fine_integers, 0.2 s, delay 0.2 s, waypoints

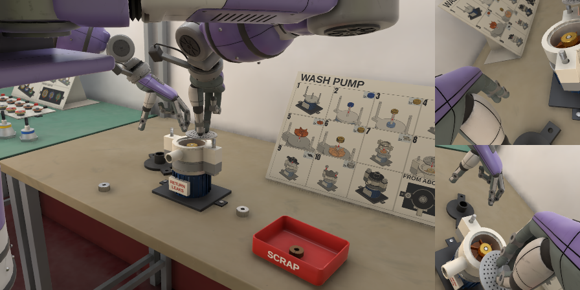R 440 -48 182, -1 0 -100, 88 48 0, 6, tips 15 35 124, 24 55 125, 6 56 126, -10 43 57. L 538 156 121, -1 -1 -100, -64 77 0, 96, tips 15 10 124, 24 -102 126, 6 -104 126, -10 -40 66. Base. Camera -167 -525 416, 77 55 -33, 59 -81 3
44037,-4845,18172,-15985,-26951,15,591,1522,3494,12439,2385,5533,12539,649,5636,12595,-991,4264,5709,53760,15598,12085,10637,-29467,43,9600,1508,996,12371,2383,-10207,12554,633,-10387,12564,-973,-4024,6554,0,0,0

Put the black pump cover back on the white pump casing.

46822,104,15672,-16851,-26453,63,0,1540,4247,12220,2301,5179,12421,558,5244,12343,-987,4182,5767,54852,18263,6259,9658,-29870,-34,9600,1517,916,12408,2365,-10375,12493,638,-10366,12560,-975,-4023,6565,-65,51,1
